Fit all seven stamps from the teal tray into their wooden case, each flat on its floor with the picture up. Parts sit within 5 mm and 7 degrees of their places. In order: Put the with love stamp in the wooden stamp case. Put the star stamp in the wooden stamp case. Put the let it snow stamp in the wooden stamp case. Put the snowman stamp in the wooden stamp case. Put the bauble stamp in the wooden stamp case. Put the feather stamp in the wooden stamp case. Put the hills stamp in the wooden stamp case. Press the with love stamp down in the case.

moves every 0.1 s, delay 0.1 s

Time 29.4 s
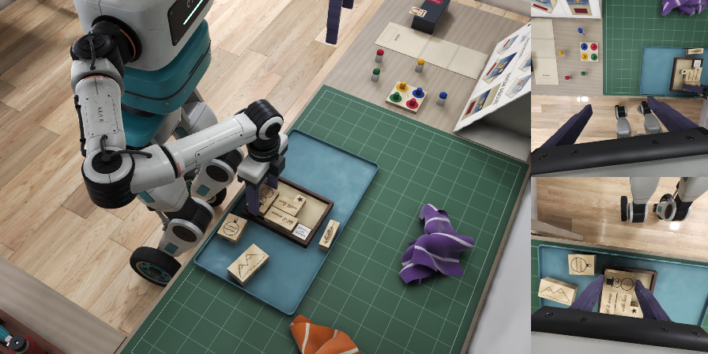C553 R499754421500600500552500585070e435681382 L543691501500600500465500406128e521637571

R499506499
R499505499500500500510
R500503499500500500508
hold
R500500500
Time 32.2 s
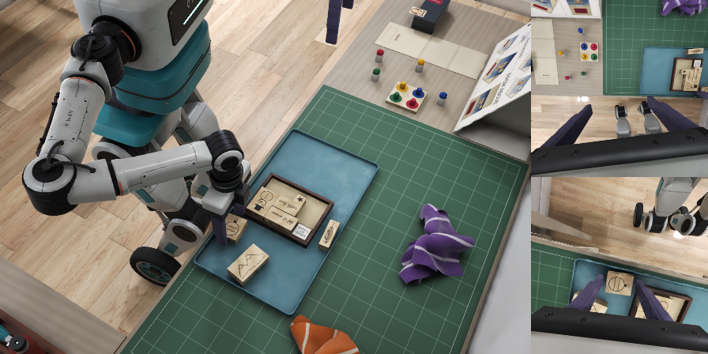C553 R481757404500600500542500591075e410683380 L543691501500600500465500406128e521637571

R500500500500500500470
hold
hold
hold
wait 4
R500486500
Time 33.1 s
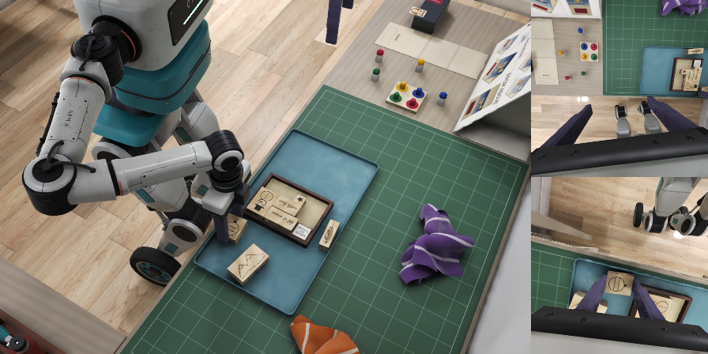C553 R481757404500600500542500591058e410683380 L543691501500600500465500406128e521637571

R500473500500502500500e499491500 Le500501500
R503473501500507500500
R507479501500514500500
R512488501500522500500
R515494502500528500500
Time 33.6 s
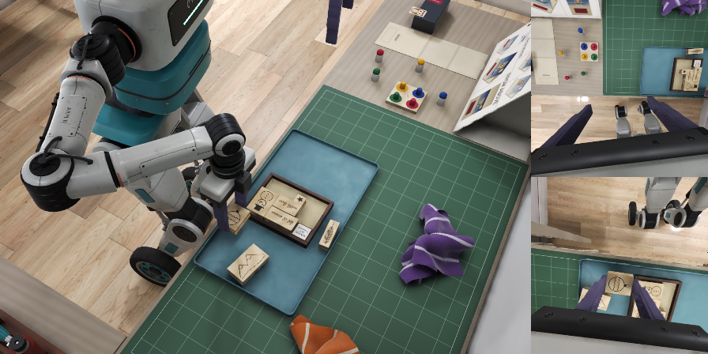C553 R483746405500600500556500583058e411680380 L543691501500600500465500406128e521638571

R517497503500534500500
R519498504500539500500
R521498504500543500500
R523498504500546499500e523495503
R525499504500549499500e522495503
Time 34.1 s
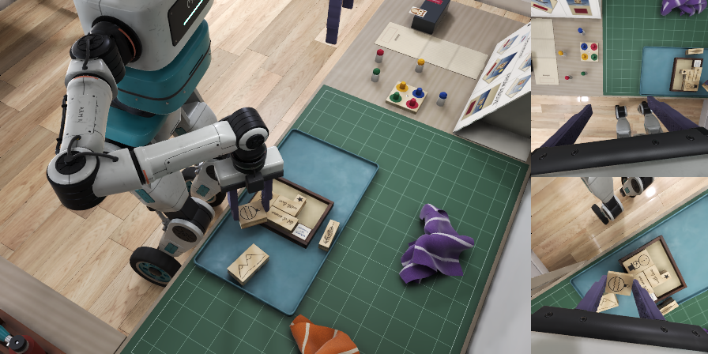C553 R494744407500600500597500525058e422679380 L543691501500600500465500406128e521638571

R525499504500550499500e523497504
R525500504500551500500e524498505
R526500504500552500500e524498506
R526500504500552500500e524498507
R525500504499551499500e524498508
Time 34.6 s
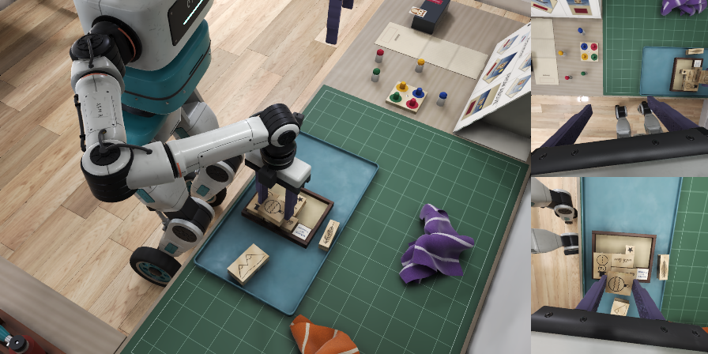C553 R508744409499600500575501434058e436677383 L543692501500600500465500406128e521638571

R524501504499549499500e521498508
R523501504500547499500e522498509
R522501503500545499500
R520502503500542499500
R518503503500536500500
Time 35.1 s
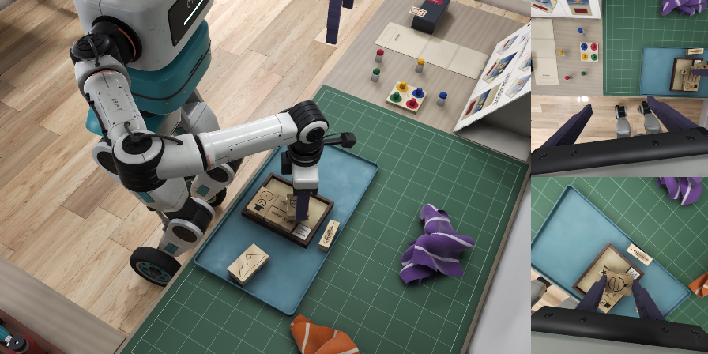C553 R521745411500600500494500400058e448676387 L543691501500600500465500406128e521638571

R516504503500531500500
R512506502500525500500
R509508501500518499500
R505505500499509499500
R501501500499503500500
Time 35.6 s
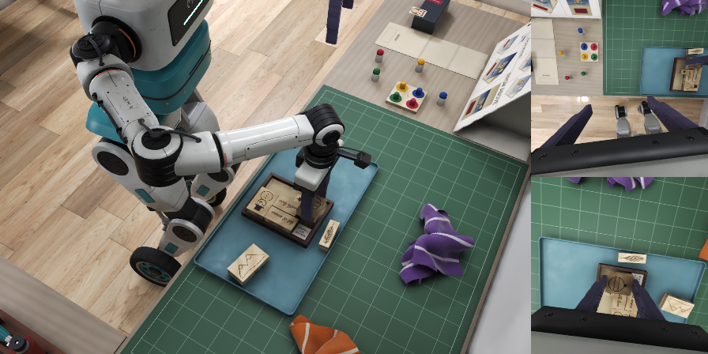C553 R528748412500600500449500414058e455678391 L543691501500600500465500406128e521638571

hold
hold
R499508501501498500500
R499515502
R498513502500499500500
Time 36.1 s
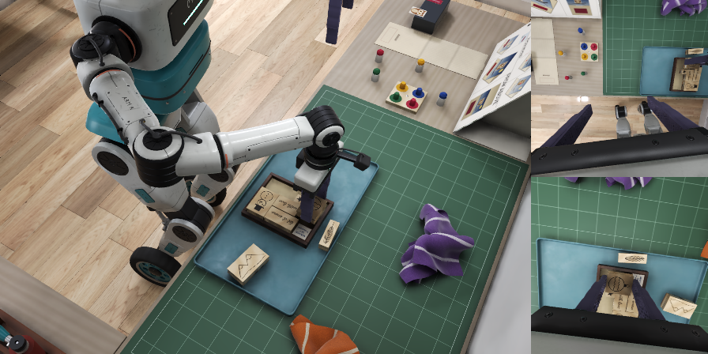C553 R527750412500600500449500414058e455678391 L543691501500600500465500406128e521638571

R497507502
R497506502
R498507501
R499506499
R498505499500500501510
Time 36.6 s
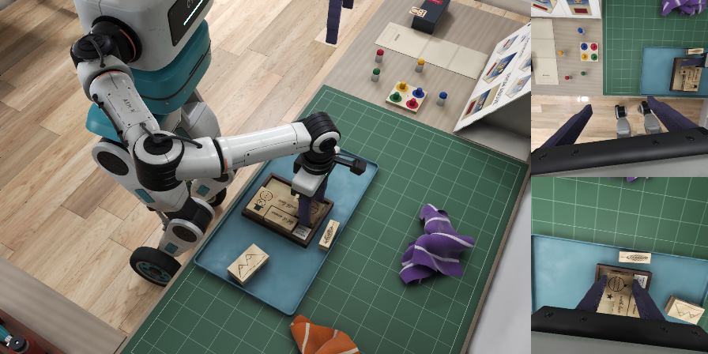C553 R527755413501600500449500414058e455681391 L543691501500600500465500406128e521638571

R499503499500500500508
hold
hold
hold
hold
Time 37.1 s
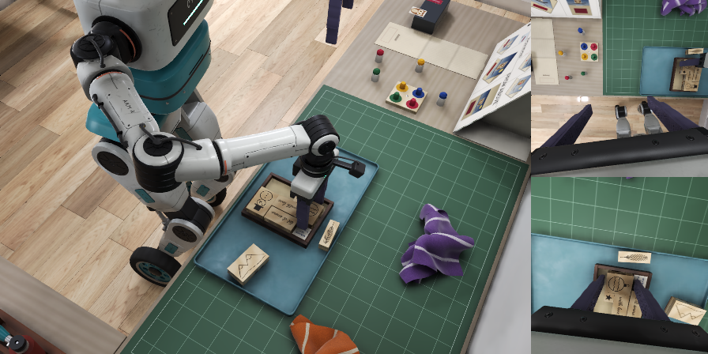C553 R526756413500600500449500414066e454681390 L543691501500600500465500406128e521638571

hold
R500500500
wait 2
R500490500
R501481498500499500521
R508479488500497500500
R516484477500495501500
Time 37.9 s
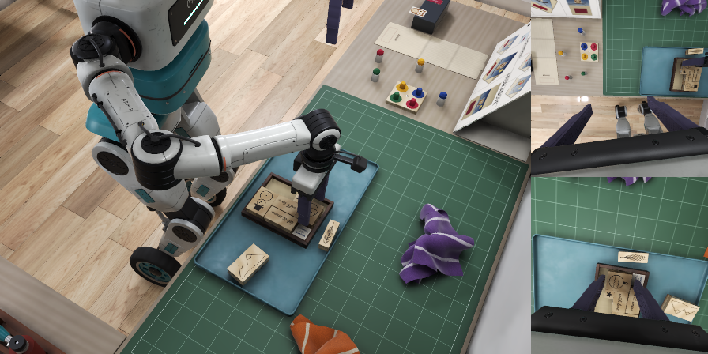C553 R528750410501600500451500413066e455679391 L543691501500600500465500406128e521638571

R520497473500495501500
R519508475500495500500
R511509484
hold
hold
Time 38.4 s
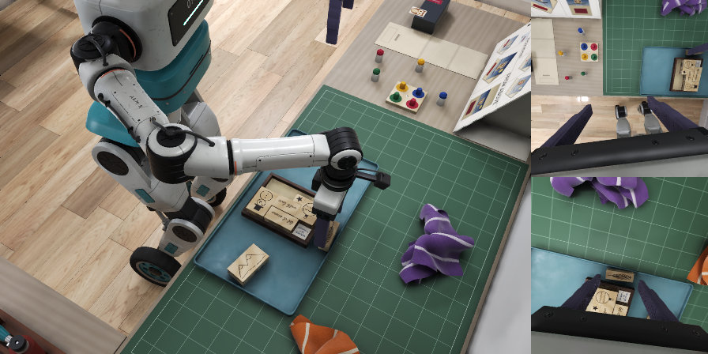C553 R535750400500600500457500410087e460680394 L543691501500600500465500406128e521638571

R500500500
hold
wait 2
R501509500500499500500
R501517501
R500517501
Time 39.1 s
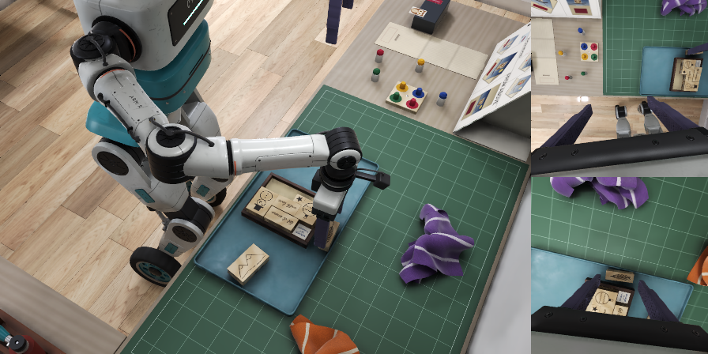C553 R535752400500600500457500409087e460681394 L543691501500600500465500406128e521638571

R500512500
R500508499
hold
R500501500
R500500500500500500470
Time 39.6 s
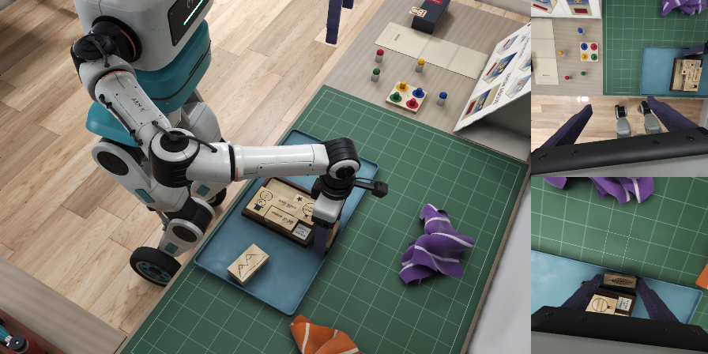C553 R535758400500600500458500409087e461683395 L543691501500600500465500406128e521638571

hold
hold
hold
hold
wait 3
R500486500
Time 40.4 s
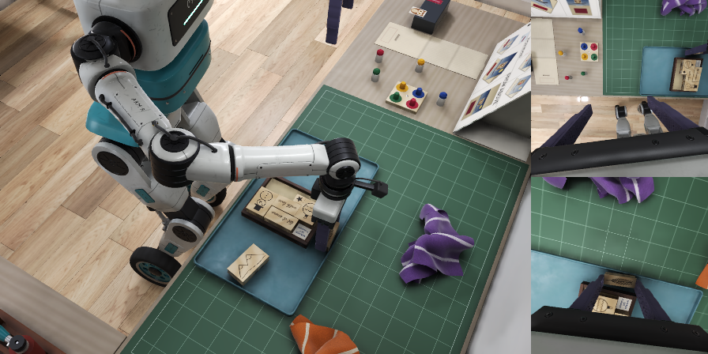C553 R535758400500600500458500409070e461683395 L543691501500600500465500406128e521638571

R500473501500501500500e500484500
R499471505500509500500
R497477510500519500500
R496486515500528500500
R495493519500536500500
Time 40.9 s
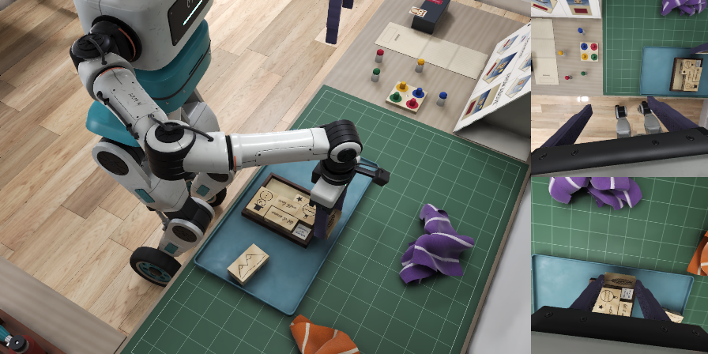C553 R535747402500600500445500417070e460677394 L543691501500600500465500406128e521638571

R494497522500542500500
R493499524501546500500
R493500525501547501500
R494501524500547501500
R494502523500544500500
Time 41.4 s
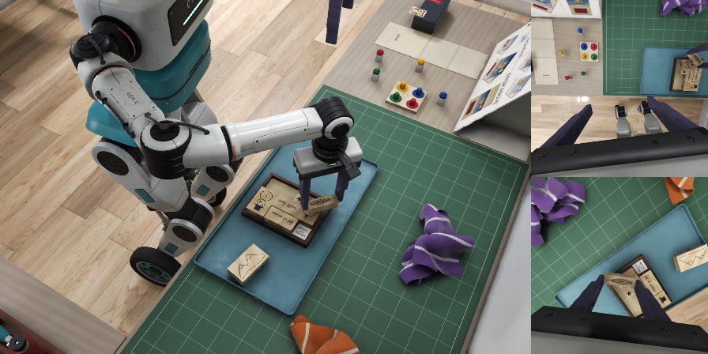C553 R531745415500600500402500481070e459676394 L543691501500600500465500406128e521638571

R494504521500539500500
R495508516501532500500e503498502
R497511512501524500500e503499502
R499507507500513500500e502503501
R499502502500504500500e500501500
